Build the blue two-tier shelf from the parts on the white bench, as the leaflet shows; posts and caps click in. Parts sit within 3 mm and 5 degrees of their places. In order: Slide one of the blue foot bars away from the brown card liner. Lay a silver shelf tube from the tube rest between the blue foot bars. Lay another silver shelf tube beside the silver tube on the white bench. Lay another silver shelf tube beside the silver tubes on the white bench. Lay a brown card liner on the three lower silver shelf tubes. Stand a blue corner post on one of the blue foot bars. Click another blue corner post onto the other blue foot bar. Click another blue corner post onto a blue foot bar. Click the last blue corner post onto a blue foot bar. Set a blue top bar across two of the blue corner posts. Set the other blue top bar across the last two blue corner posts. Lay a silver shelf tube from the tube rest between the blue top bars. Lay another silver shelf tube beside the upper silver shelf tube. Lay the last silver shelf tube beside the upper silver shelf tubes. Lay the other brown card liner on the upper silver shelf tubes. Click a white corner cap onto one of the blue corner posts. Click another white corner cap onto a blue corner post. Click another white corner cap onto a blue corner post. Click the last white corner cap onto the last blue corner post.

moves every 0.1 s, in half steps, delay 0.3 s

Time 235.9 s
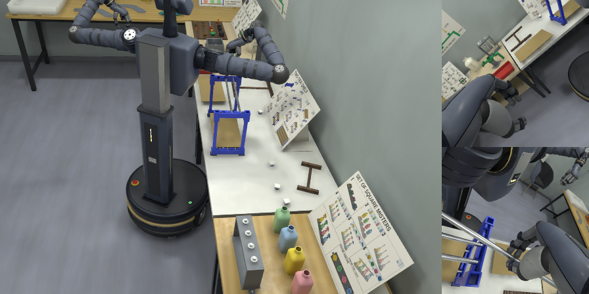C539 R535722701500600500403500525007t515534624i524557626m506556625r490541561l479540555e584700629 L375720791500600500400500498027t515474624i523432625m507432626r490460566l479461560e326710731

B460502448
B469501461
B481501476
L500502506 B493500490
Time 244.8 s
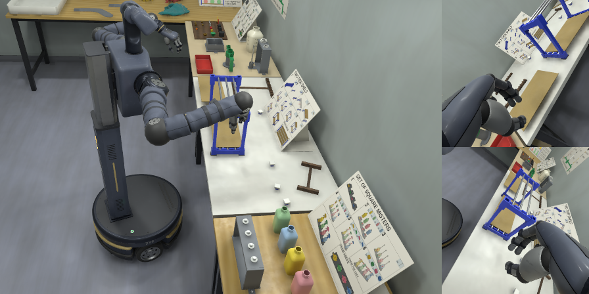C539 R526720547500600500506500600019t515530624i524564625m506564626r490540566l479539560e456692500 L454743769528596497412527540024t515472625i523433625m507434625r490460566l478461560e352718749

R506502505 L502502504 B491500490
R508502507499498502500
hold
hold
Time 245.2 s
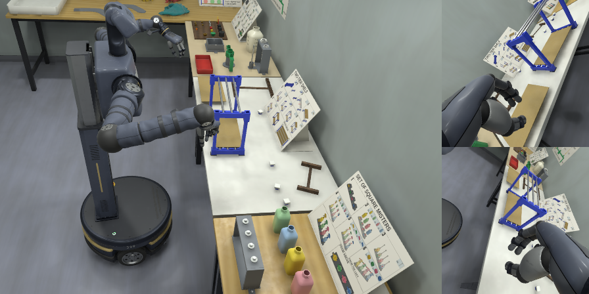C539 R500720527501600501520499598019t515530624i524564625m506564626r490540566l479539560e425692490 L459743756528596494419527552024t515472625i523433625m507434625r490460566l478461560e355718751

hold
hold
hold
hold
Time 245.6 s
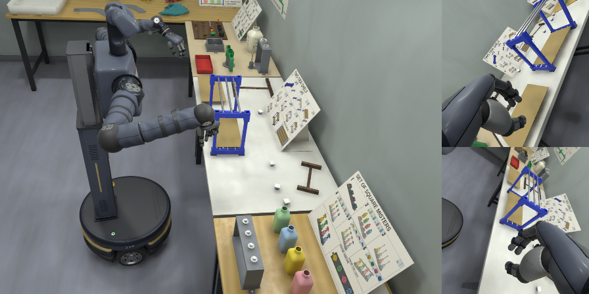C539 R501720528500600500519500598019t515530624i524564625m506564626r490540566l479539560e425692490 L459744757527596494419527552024t515472625i523433625m507434625r490460566l478461560e354718751

hold
hold
L518502510
L541506523
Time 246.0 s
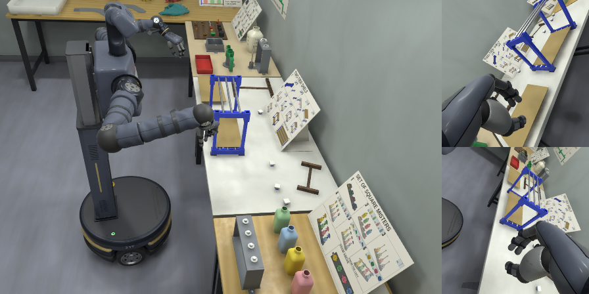C539 R500720528500600500519500598019t515530624i524564625m506564626r490540566l479539560e425692490 L459743757527596494419527552024t515472625i523433625m507434625r490460566l478461560e354718751

L565512536498500493500
L579516546496500486500
L585518548496500478500
L587520550494498473500
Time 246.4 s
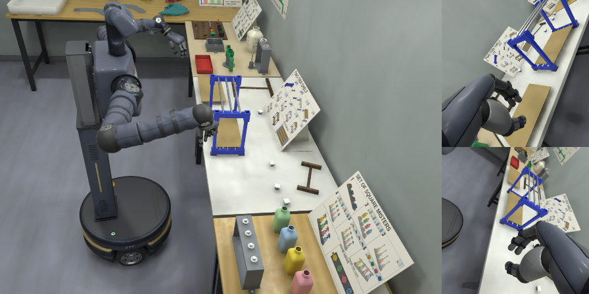C539 R500720528500600500519500598019t515530624i524564625m506564626r490540566l479539560e425692490 L463744759527596494419527552024t515472625i523433625m507434625r490460566l478461560e358716753

L587522550491494471500
L588526548490490469500
Re501500498 L586534541488486474500e587480513
L579542532489482477500e581500508
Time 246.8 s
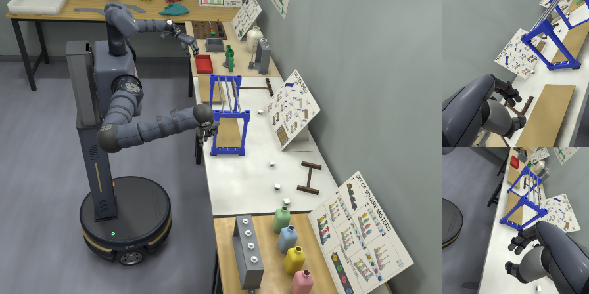C539 R500720528500600500519500598019t515530624i524564625m506564626r490540566l479539560e425692490 L482748769541591490424540550024t515472625i523433625m507434625r490460566l478461560e373708760

L556552509489480479500
L525554487489480485500
L485558463488476487500
L461560447489470488500
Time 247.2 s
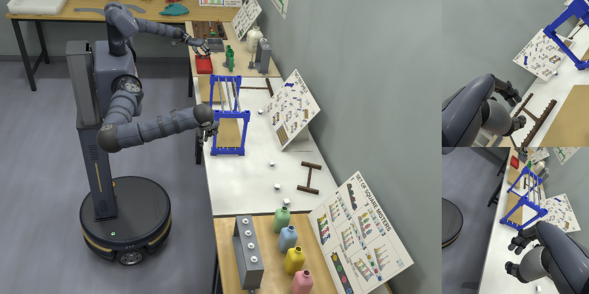C539 R500720528500600500519500598019t515530624i524564625m506564626r490540566l479539560e425692490 L501754778559580486429559539024t515472625i523433625m507434625r490460566l478461560e391703763

L451558446488468492500
L453556448488470495500
L456560453493470496500
L461570460494468498500
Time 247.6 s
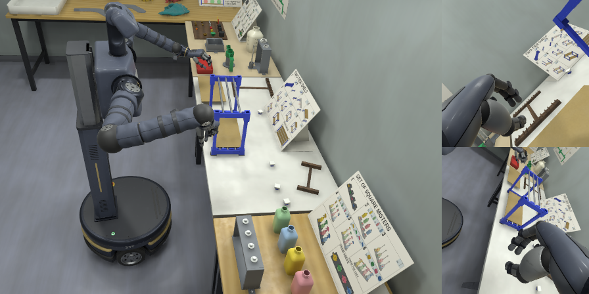C539 R500720528500600500519500598019t515530624i524564625m506564626r490540566l479539560e425692490 L501767771568572492430568521024t515472625i523433625m507434625r490460566l478461560e388708763

L471566472494472500500
L485550487497482503500
L493530496499490502500
hold
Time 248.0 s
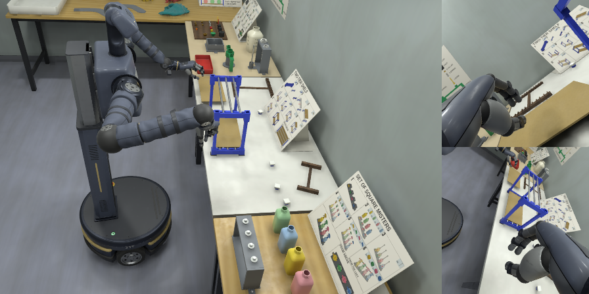C539 R500720528500600500519500598019t515530624i524564625m506564626r490540566l479539560e425692490 L492778762571570501430571502024t515472625i523433625m507434625r490460566l478461560e384709762

hold
hold
hold
hold
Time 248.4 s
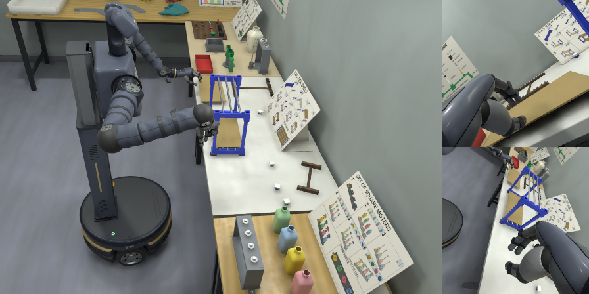C539 R500720528500600500519500598019t515530624i524564625m506564626r490540566l479539560e425692490 L489788759570571508430571491024t515472625i523433625m507434625r490460566l478461560e387712762

L501518498
L503536500
L506544500
L509540502
L519526503
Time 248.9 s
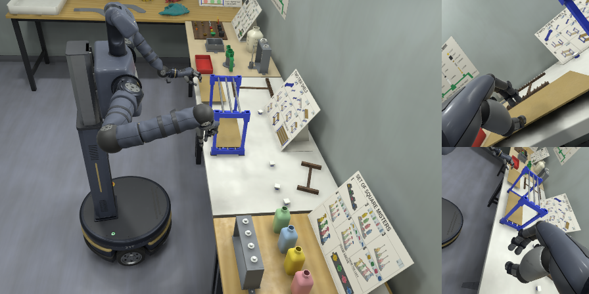C539 R500720528500600500519500598019t515530624i524564625m506564626r490540566l479539560e425692490 L489789759570571508430571491024t515472625i523433625m507434625r490460566l478461560e388712762

L527510503
L530504502
L527500503
L514500502
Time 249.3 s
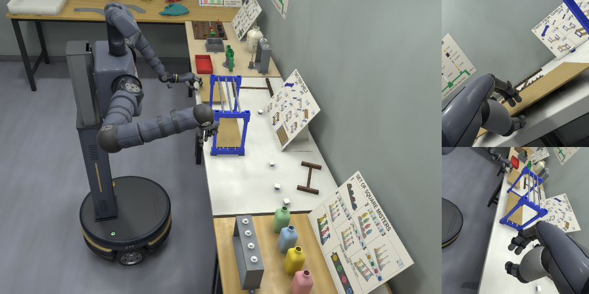C539 R500720528500600500519500598019t515530624i524564625m506564626r490540566l479539560e425692490 L491797760570571508430571491024t515472625i523433625m507434625r490460566l478461560e395717762

hold
L500500500
Lt500494499i500503500m500504500
Li500504500m500505500
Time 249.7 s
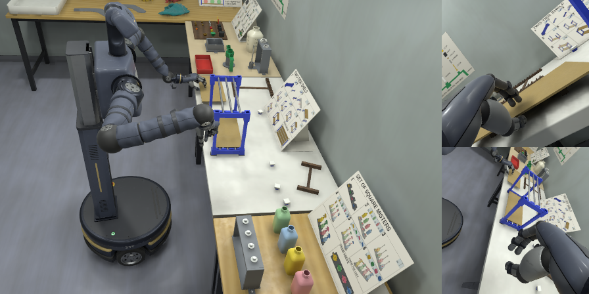C539 R500720528500600500519500598019t515530624i524564625m506564626r490540566l479539560e425692490 L496798760570571508430571491024t515472625i523433625m507434625r490460566l478461560e398719762

Lt500494500m500505500
Lt500496500i500504500m500505500
Lt500502500i500504500m500501500
hold
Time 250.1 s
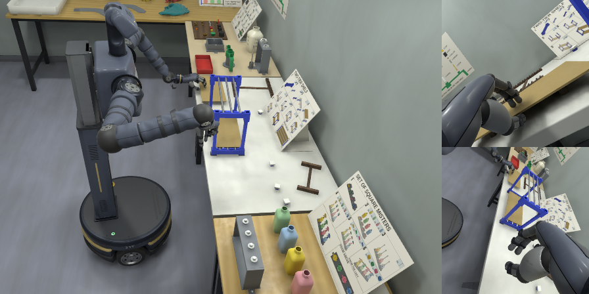C539 R500720528500600500519500598019t515530624i524564625m506564626r490540566l479539560e425692490 L496798760570571508430571491019t515470624i523435625m507436625r490460566l478461560e398719762

Li500504500m500500499
Li500504500
Li500501500
Lt500491498i499501499m499504499r500500499l500500499
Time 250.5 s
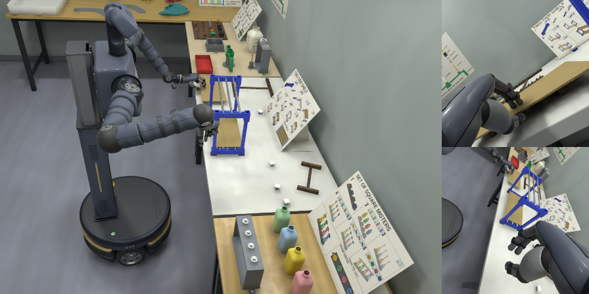C539 R500720528500600500519500598019t515530624i524564625m506564626r490540566l479539560e425692490 L497798760570571508430571491014t515468625i524440625m507439626r490460566l478461560e398719762

Lt501483495i499505498m499507497r500500497l501500497
Lt502480493i499508497m499509496
L500500500501500498500i499509497m500509496r500500497l501499497
L500496500502500494500t502484494m500510496r500500497l501500497
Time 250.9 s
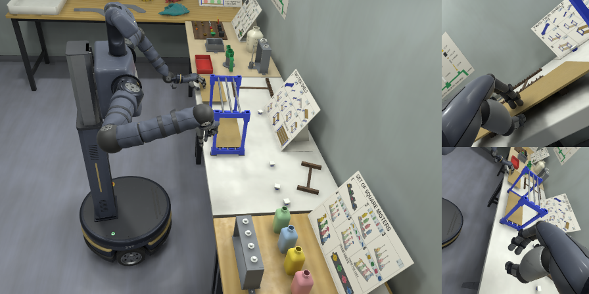C539 R500720528500600500519500598019t515530624i524564625m506564626r490540566l479539560e425692490 L496798760570571508430571491013t515469624i523442625m506439625r490460566l478461560e398719762

L500492500501502490500t501485495i498510496l501500498
L500486500501502487500r500500497l500500498
L500482500502500483500
L503478500503500479500r500499497l500500498
